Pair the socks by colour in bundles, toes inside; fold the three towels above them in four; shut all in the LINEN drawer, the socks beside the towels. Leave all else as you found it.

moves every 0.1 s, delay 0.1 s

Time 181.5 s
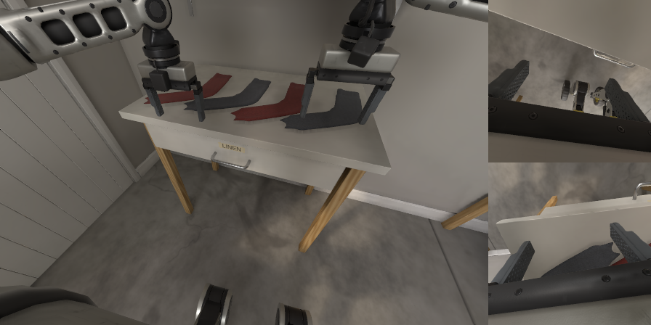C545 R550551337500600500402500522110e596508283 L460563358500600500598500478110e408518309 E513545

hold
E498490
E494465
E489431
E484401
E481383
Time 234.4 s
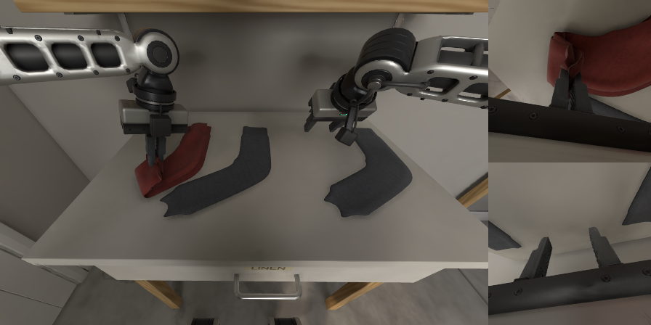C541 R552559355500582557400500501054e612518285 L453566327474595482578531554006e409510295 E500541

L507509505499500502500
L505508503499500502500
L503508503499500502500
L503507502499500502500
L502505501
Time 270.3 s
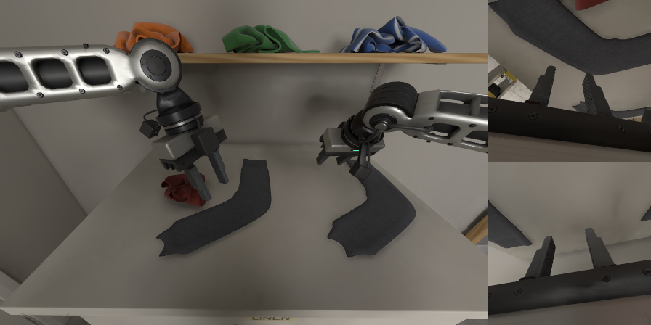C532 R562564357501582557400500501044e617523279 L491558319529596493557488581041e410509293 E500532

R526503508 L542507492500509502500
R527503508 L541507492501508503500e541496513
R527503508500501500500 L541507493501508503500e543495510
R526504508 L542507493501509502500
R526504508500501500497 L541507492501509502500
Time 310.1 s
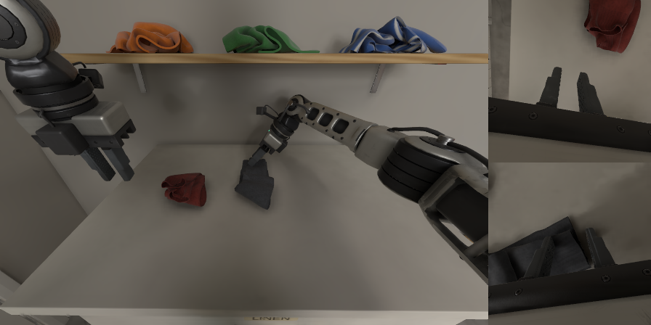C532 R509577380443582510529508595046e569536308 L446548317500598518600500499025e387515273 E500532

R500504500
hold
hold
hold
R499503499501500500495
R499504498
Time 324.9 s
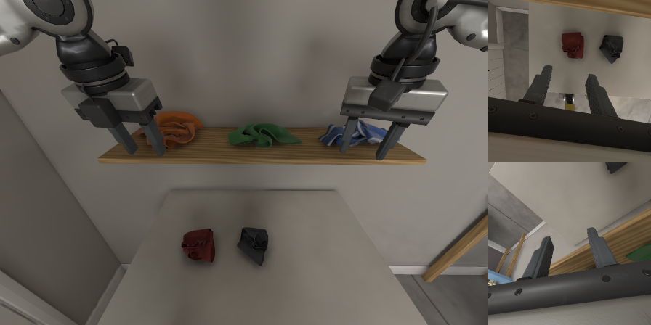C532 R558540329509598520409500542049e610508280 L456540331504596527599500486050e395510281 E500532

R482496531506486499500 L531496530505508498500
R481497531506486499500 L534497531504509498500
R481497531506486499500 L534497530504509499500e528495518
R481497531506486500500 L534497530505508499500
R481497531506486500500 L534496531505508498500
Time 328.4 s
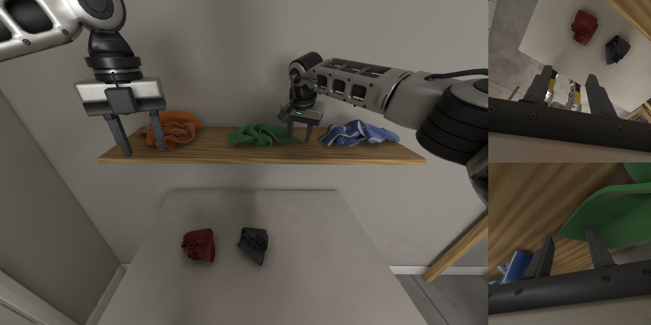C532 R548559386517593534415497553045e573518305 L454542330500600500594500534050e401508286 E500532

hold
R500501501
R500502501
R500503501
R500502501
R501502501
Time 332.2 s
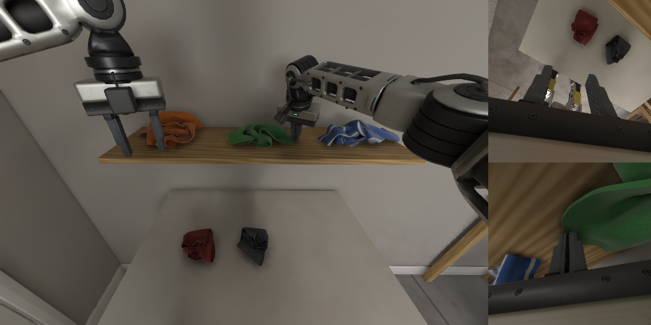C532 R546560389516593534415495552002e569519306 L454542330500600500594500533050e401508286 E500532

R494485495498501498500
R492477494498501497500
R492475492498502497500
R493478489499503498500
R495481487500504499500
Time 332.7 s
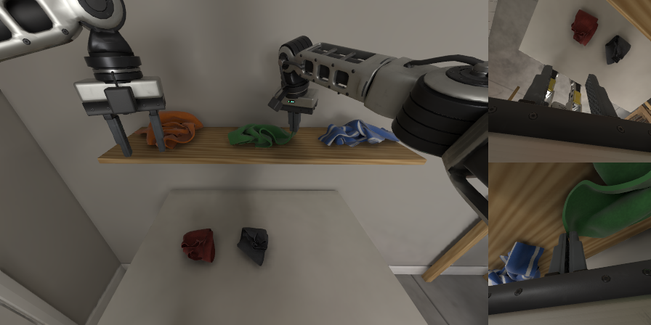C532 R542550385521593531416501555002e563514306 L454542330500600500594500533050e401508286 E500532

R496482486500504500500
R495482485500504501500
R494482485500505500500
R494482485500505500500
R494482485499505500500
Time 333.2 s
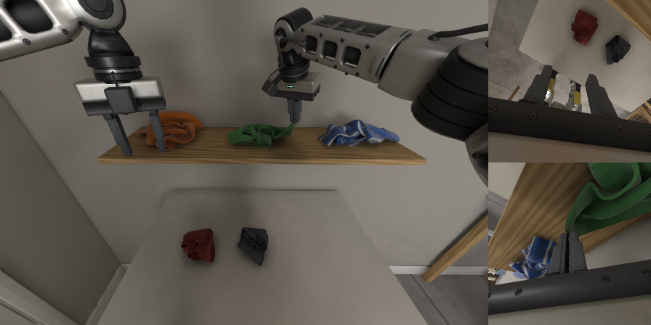C532 R539540377523593529421501561002e565508303 L454542330500600500594500533050e401508286 E500532

R495482485499505500500
R495483485500504500500
R495484486500504500500
R497490492
R499497498500501500500
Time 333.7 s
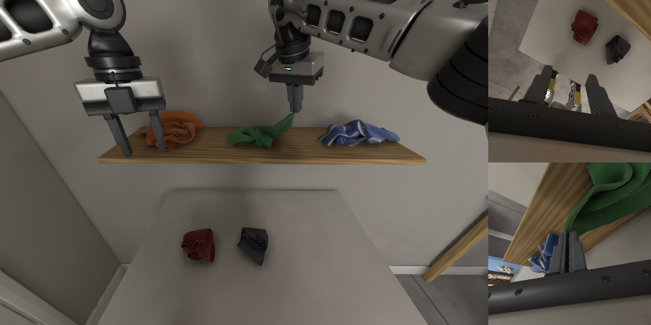C532 R537531370525593527426501567002e565503301 L454542330500600500594500533050e401508286 E500532

R500500500
hold
hold
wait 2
R497497490500503502500 L500506498496494498500
R494493480500507505500 L500512496493489496500
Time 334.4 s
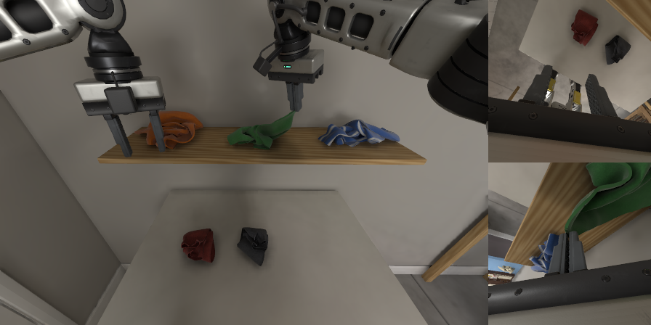C532 R536531369525593527427501568002e565502301 L454542330500600499594500534050e401508286 E500532

R494491477500508506500e514490493 L499515495493487495500
R494492477500508506500e513487491 L499514495493486495500
R494493477500508506500e512486490 L500514495492486495500
R493493478500508506500e510486489 L500513495492486494500
R493492478500508506500 L500514495492487494500
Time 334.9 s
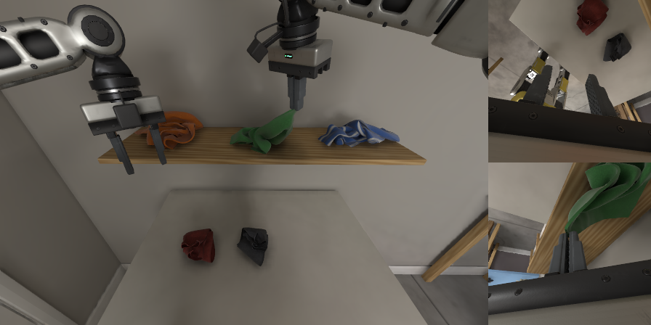C532 R533526356519595524438492578002e572497296 L454550327512598486582498558050e398513285 E500532

R493492477500508506500 L500514496493487495500
R494492477500508506500e509490490 L500513496493487495500
R494492478499508506500e508487488 L501513495493487494500
R495496479498508506500e509492491 L503513494494487492500
R497500481498508506500e511498494 L505513493495488490500
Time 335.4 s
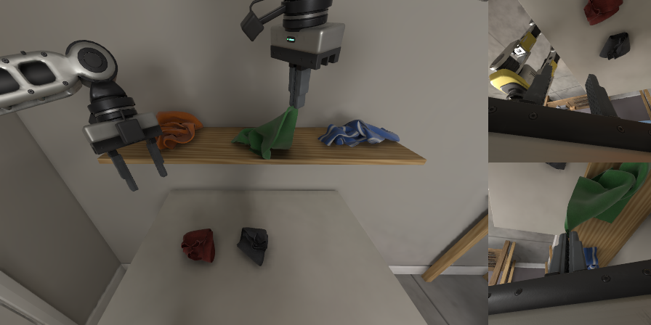C532 R529522344512597521452487587002e577491291 L454558324527594478564499577050e393519283 E500532

R499502483497507507500e513501495 L506514493495489489500
R499502483496507507500 L507513493495488488500
R498502482497507507500 L507513493496488488500
R498502482497507507500 L506513493496489488500
R498501482497508507500 L507512493495489488500
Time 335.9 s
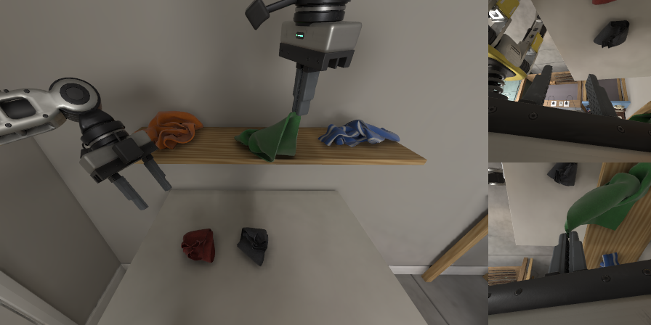C532 R528523334502599516466486593002e584490288 L458565320552583479545495589050e386526276 E500532

R498501483497508506500 L507512494495488489500
R499502483497507506500 L506513494496488489500
R498502482497507507500 L506513494496488488500
R498501482497507507500 L506512494496488488500
R498501483497507507500 L505512494495488488500
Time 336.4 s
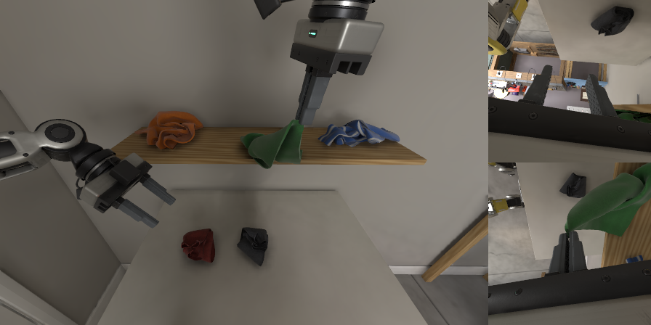C532 R527524324491599511482488598002e591492285 L461572317573567487522496598050e380533267 E500532

R498501483497508507500 L505512494495489488500
R499501484497507506500 L505511495496489490500
R499501490498504504500 L503507497498493494500
hold
R500500500499500500500
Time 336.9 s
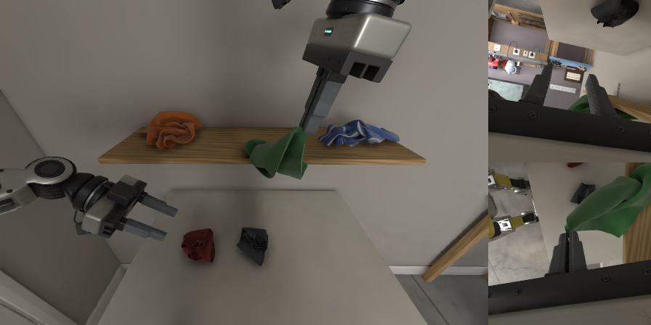C532 R526525316482598508494491599002e597494282 L464577315584553497504500600050e376538258 E500532

R500500501
hold
hold
hold
hold
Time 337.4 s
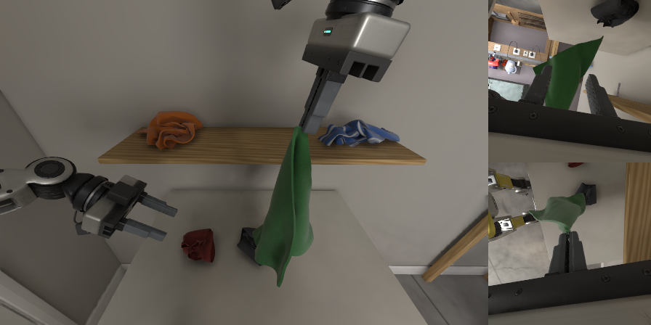C532 R526525317482598507494492599002e597494282 L464577315584553497504500600050e376538258 E500532

hold
hold
hold
hold
E500504
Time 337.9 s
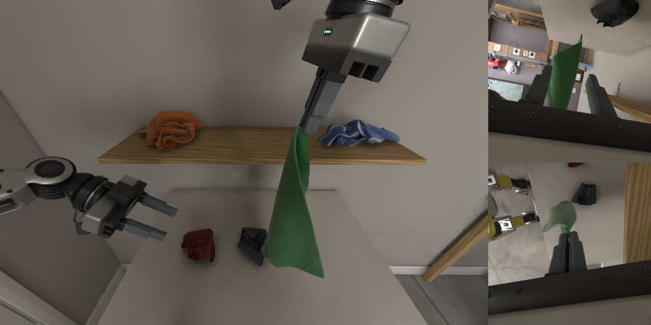C532 R526525317482598507494492599002e597494282 L464577315584553496504500600050e376538258 E500532

E500522
E500547
E500564
E500560
hold
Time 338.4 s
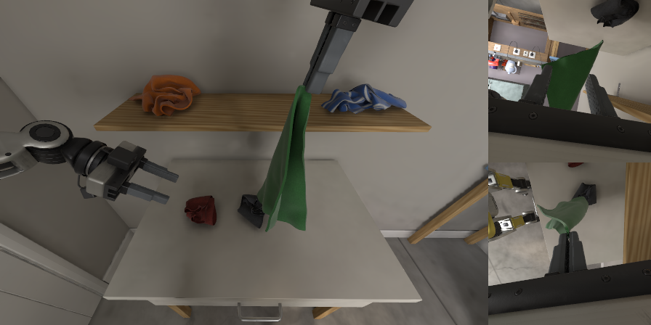C543 R526521318482598507494492599002e597490283 L464574316584553496504500600050e376534260 E500543

hold
hold
hold
hold
hold
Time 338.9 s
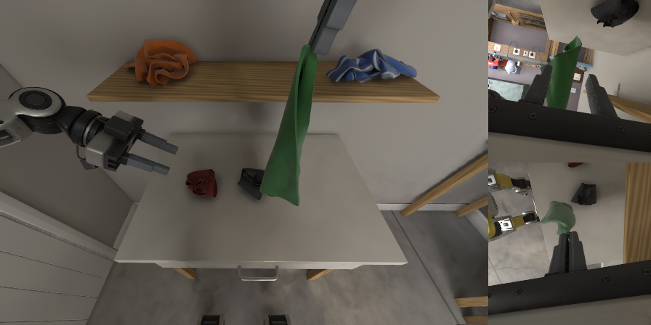C549 R526520319482598507494492599002e597489284 L464572317584553496504500600050e376533261 E500549

hold
hold
hold
hold
hold
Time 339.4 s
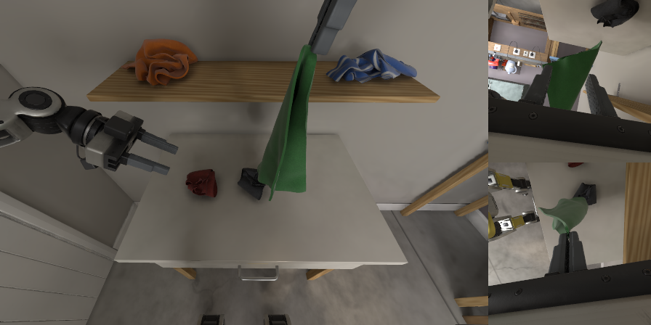C549 R526520319482598507494492599002e597489284 L464572317584553496504500600050e376533261 E500549

hold
hold
hold
hold
hold
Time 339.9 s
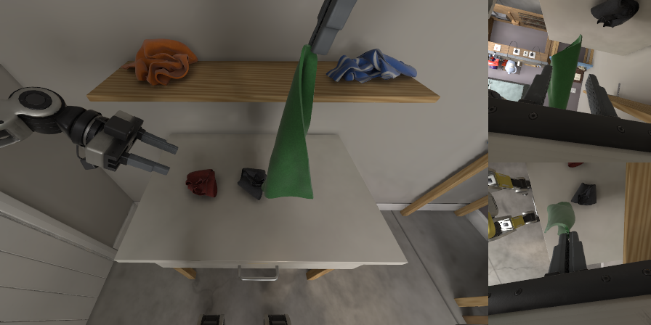C549 R526520319482598507494492599002e597489284 L464572317584553496504500600050e376533261 E500549

hold
hold
hold
hold
hold
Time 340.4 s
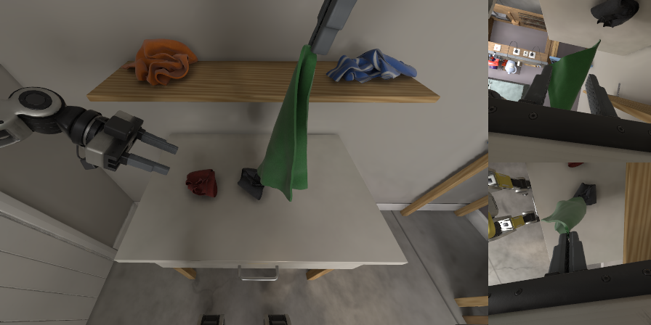C549 R526520319482598507494492599002e597489284 L464572317584553496504500600050e376533261 E500549

hold
hold
hold
hold
hold
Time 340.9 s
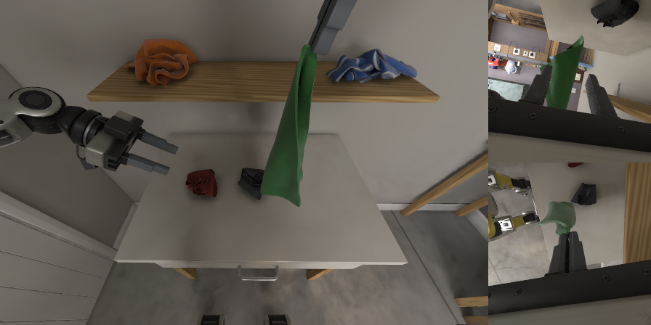C549 R526520319482598507494492599002e597489284 L464572317584553496504500600050e376533261 E500549

hold
hold
hold
hold
hold
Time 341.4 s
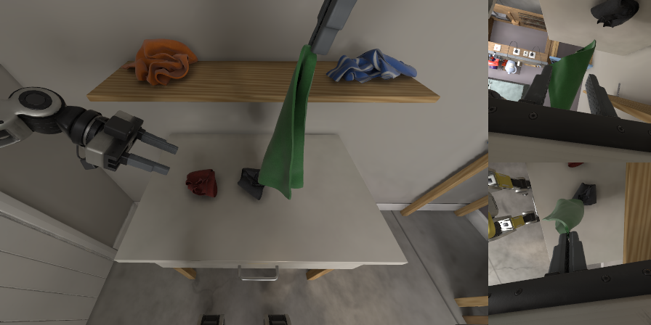C549 R526520319482598507494492599002e597489284 L464572317584553496504500600050e376533261 E500549

hold
hold
hold
hold
hold
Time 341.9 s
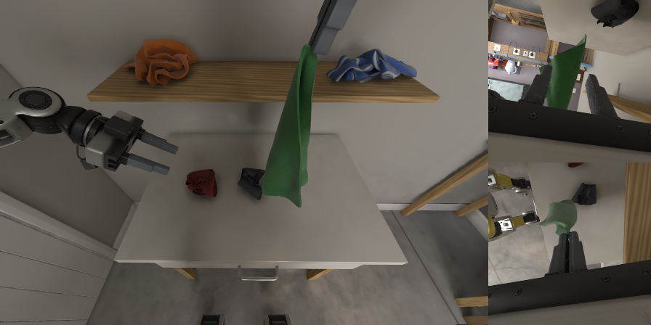C549 R526520319482598507494492599002e597489284 L464572317584553496504500600050e376533261 E500549

hold
hold
hold
hold
hold
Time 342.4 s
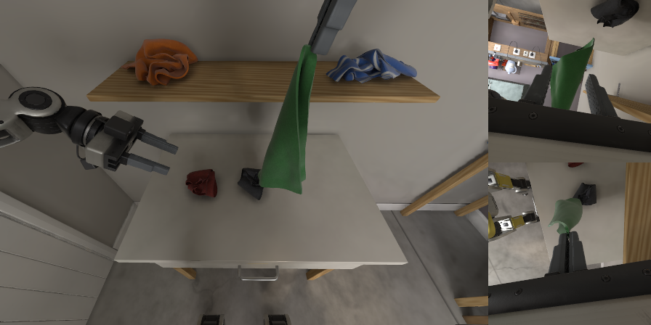C549 R526520319482598507494492599002e597489284 L464572317584553496504500600050e376533261 E500549

hold
hold
hold
hold
hold
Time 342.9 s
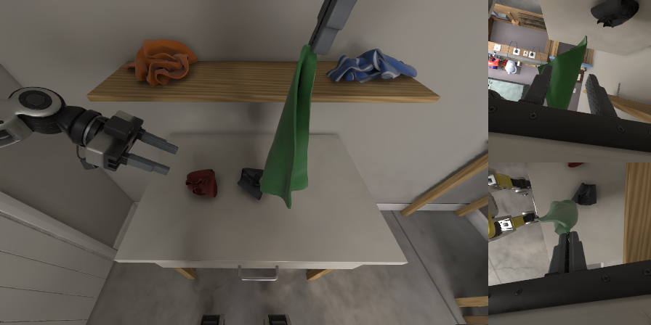C549 R526520319482598507494492599002e597489284 L464572317584553496504500600050e376533261 E500549

hold
hold
hold
hold
hold
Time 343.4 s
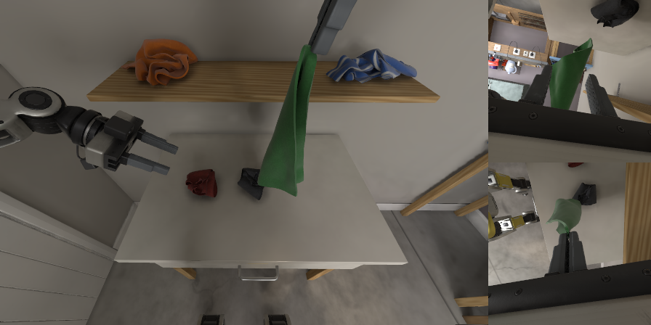C549 R526520319482598507494492599002e597489284 L464572317584553496504500600050e376533261 E500549

hold
hold
hold
hold
hold
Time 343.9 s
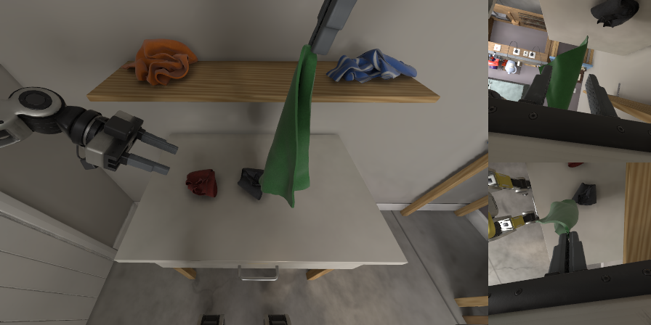C549 R526520319482598507494492599002e597489284 L464572317584553496504500600050e376533261 E500549

hold
hold
hold
hold
hold
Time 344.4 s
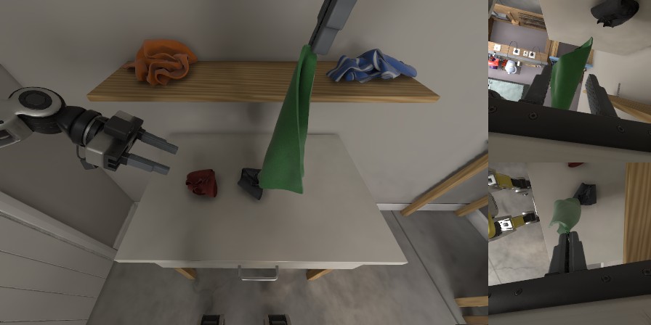C549 R526520319482598507494492599002e597489284 L464572317584553496504500600050e376533261 E500549

hold
hold
hold
hold
hold
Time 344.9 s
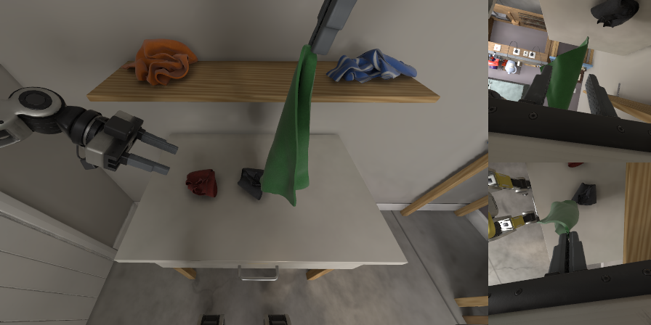C549 R526520319482598507494492599002e597489284 L464572317584553496504500600050e376533261 E500549

hold
hold
hold
hold
hold
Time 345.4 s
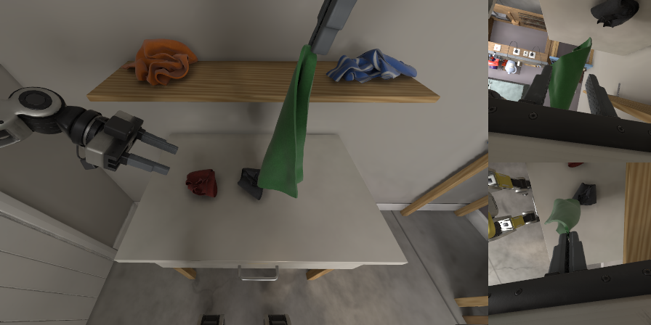C549 R526520319482598507494492599002e597489284 L464572317584553496504500600050e376533261 E500549

hold
hold
hold
hold
hold
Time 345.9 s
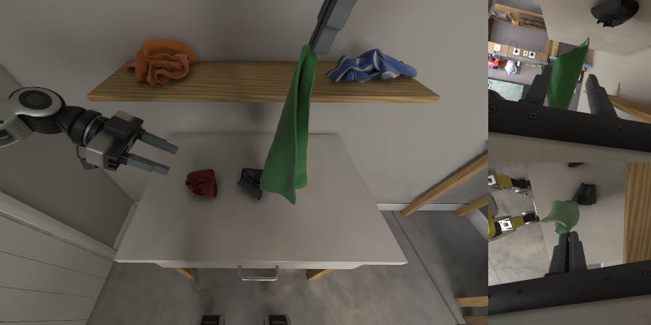C549 R526520319482598507494492599002e597489284 L464572317584553496504500600050e376533261 E500549

hold
hold
hold
hold
hold
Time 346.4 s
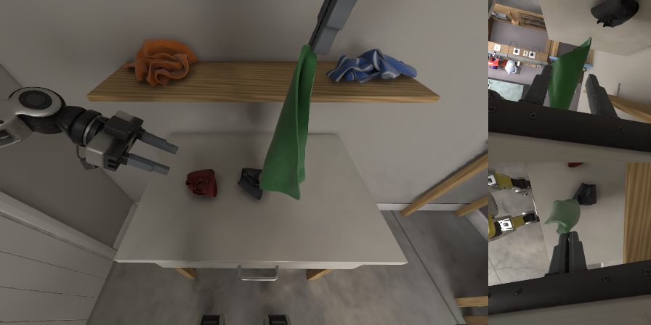C549 R526520319482598507494492599002e597489284 L464572317584553496504500600050e376533261 E500549

hold
hold
hold
hold
hold
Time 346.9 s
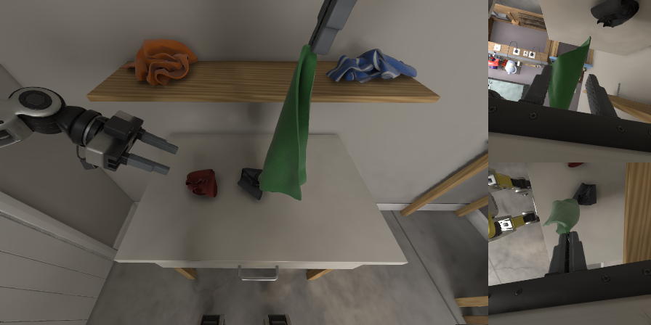C549 R526520319482598507494492599002e597489284 L464572317584553496504500600050e376533261 E500549

hold
hold
R500500500499506500500e500496496 L502502499500499498517
R500500500498512501500 L504504499500498495500
R500499500498514501500 L504505498500497495500
R500499500498514501500 L504504499500497495500
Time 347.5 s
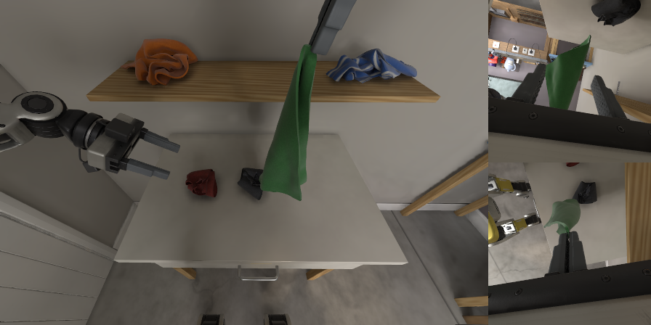C549 R526520319482598507503493600002e597487283 L465573317586550498503500600067e376533260 E500549

R500500500497514501500 L505504499500497495500
R500501500497514501500 L504504499500497495500
R500500500498514501500 L504504498500497495500
R500499500498514501500 L504504498500497495500
R500500500498514501500 L504504499501497495500
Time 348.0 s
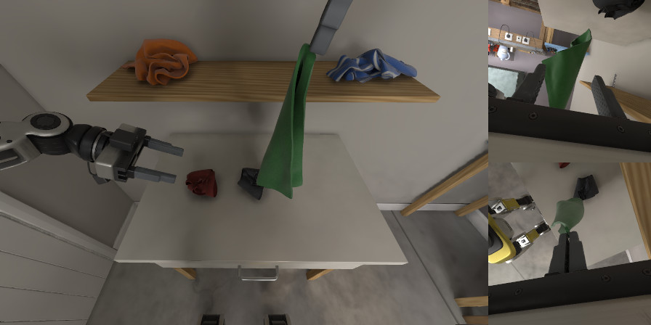C549 R526520319482598508529498596002e597486282 L467575316591542503497500600067e376535258 E500549

R500500500497514501500 L504505499501497495500
R500500500497513501500 L504504498500498495500
R500500500498513501500e500495495 L505504498500498495500
R500500500498514501500 L505504499500497495500
R500499499498514501500 L504504499500497496500
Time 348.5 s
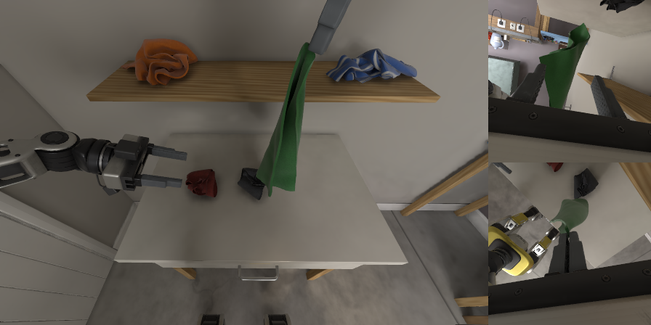C549 R526520319482598507553503585002e597484281 L469577315594533508492500600067e376537257 E500549

R500500500497514501500 L504504498500497496500
R500500500497514501500 L504504498500497495500
R500500500498514501500 L505504498501498495500
R500500500498514501500 L505504498501498496500
R500500500498513501500 L506504497500498497500
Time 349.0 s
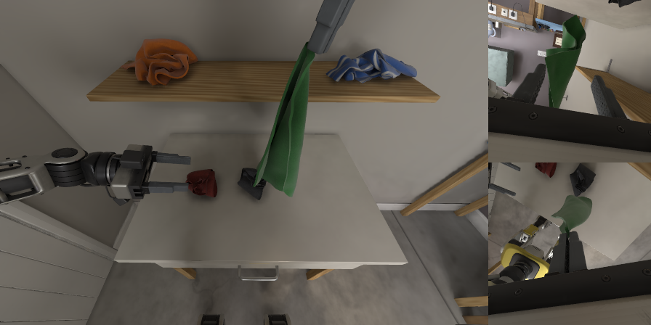C549 R526519319482598508574508567002e596483279 L472580315596524513487500599067e376540256 E500549

R500499500498513501500 L506503497501498497500
R500500500497514501500 L505503497501498496500
R500500500497514502500e499495495 L505504497501498496500
R500500500498514501500 L506504497501498497500
R500500500498514501500 L506503497500498497500
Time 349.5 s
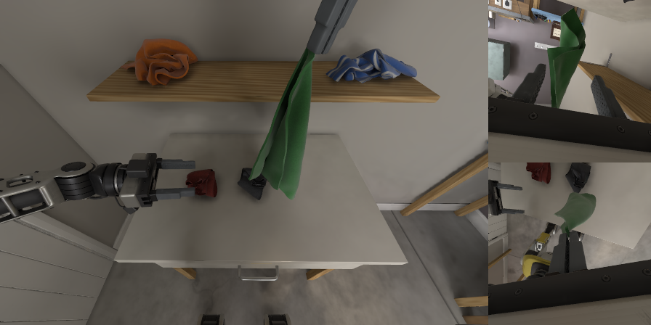C549 R526520319482598507589513545002e596481278 L475582313597518517483500599067e376547253 E500549

R500500500497514501500 L506503497500498496500
R500500500497513501500 L505504497501498496500
R500500500498513501500 L505504497501498496500
R500499500498514501500 L506503497501498496500
R500499500498514501500 L506503497501498497500
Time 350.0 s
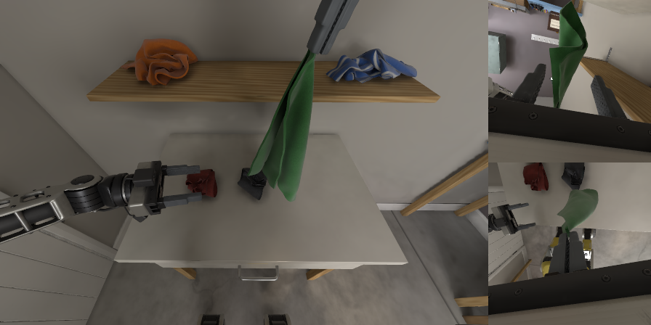C549 R526520319482598507597516519002e595479276 L478584311597510521479500598067e378554250 E500549

R500500500498514501500 L505503497500498497500
R500500500497514501500 L505504498500498496500
R500500500497513501500 L505504498501498497500
R500500500499508501500 L503502498501499498500
hold
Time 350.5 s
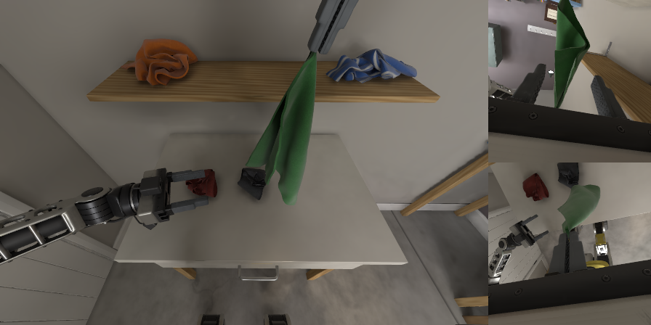C549 R526519319482598507598518492002e595478275 L481586310597504525475500597067e380561247 E500549

R501500500500500500500
hold
hold
hold
hold
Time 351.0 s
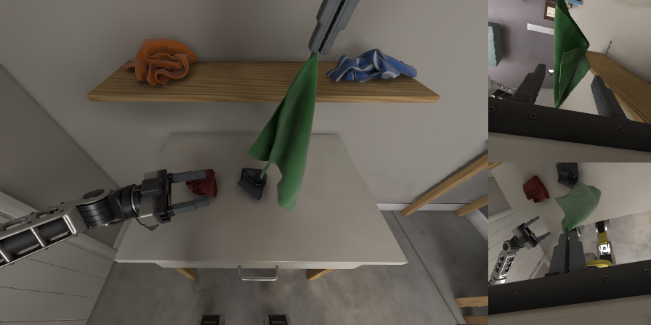C549 R527520319482598508598519490002e595478274 L481586309597503525475500597067e380562247 E500549

hold
hold
hold
hold
hold
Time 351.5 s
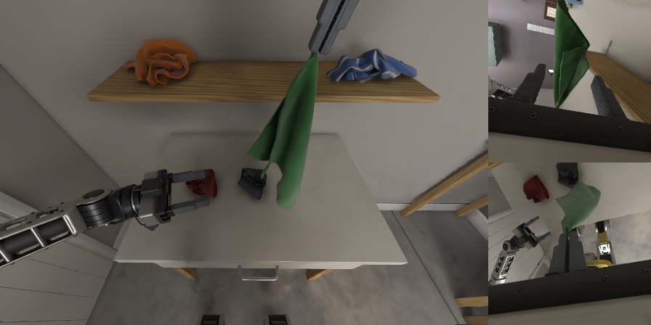C549 R527520319482598508598519490002e595478275 L481586309597503525475500597067e380562247 E500549

hold
hold
hold
hold
hold
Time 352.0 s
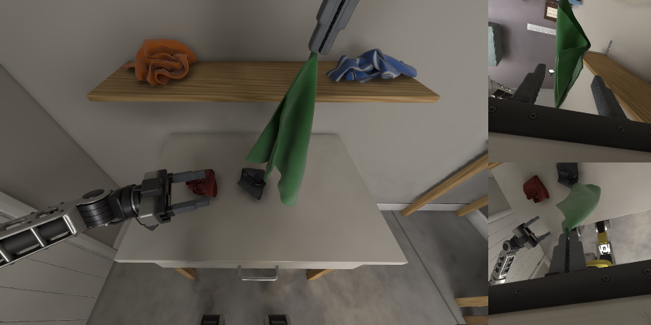C549 R527520319482598508598519490002e595478275 L481586310597503525475500597067e380562247 E500549

hold
hold
hold
hold
hold
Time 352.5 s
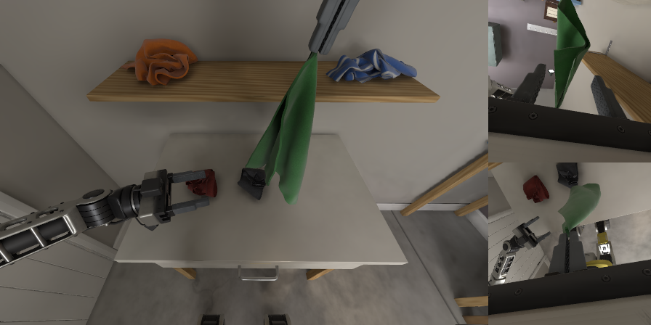C549 R527520319482598508598519490002e595478275 L481586310597503525475500597067e380562247 E500549

hold
hold
hold
hold
hold
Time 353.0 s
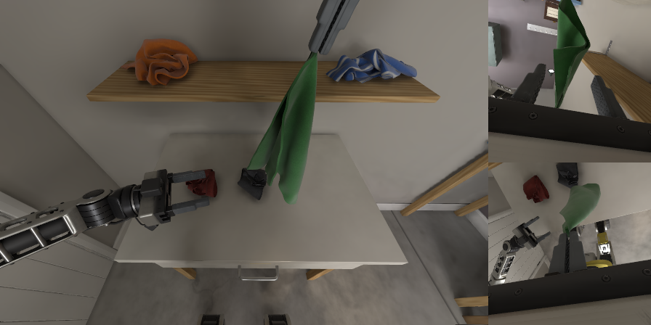C549 R527520319482598508598519490002e595478275 L481586310597503525475500597067e380562247 E500549

hold
hold
hold
hold
hold
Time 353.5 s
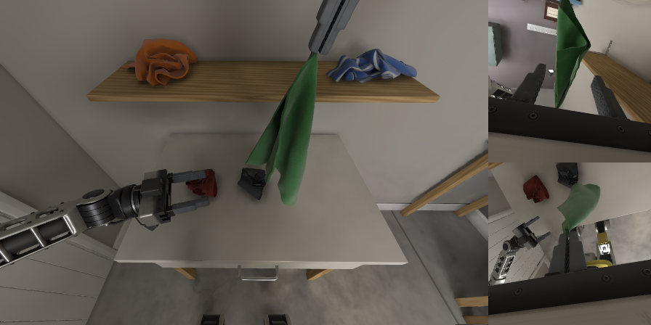C549 R527520319482598508598519490002e595478275 L481586310597503525475500597067e380562247 E500549

hold
hold
hold
hold
hold
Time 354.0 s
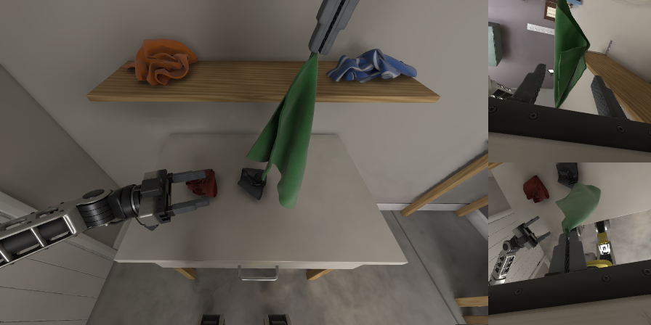C549 R527520319482598508598519490002e595478275 L481586310597503525475500597067e380562247 E500549

hold
hold
hold
hold
hold
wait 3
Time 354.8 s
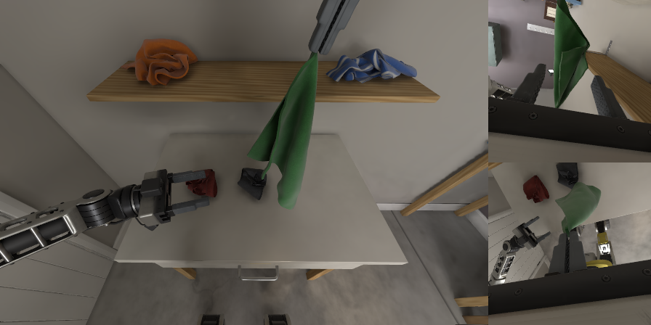C549 R527520319482598508598519490002e595478275 L481586310597503525475500597067e380562247 E500549

hold
hold
hold
hold
hold
